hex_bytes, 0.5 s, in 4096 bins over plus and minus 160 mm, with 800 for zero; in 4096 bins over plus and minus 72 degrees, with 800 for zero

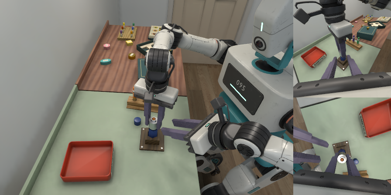R 40 556 477, 0 100 0, -91 0 42, 32. L 92 511 424, -57 57 59, 72 0 69, 42. Base. Camera 654, 2 67 74, 100 -3 0

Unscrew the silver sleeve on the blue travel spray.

8008018B38027FD7D2AB3800800800800800800ABB800800800
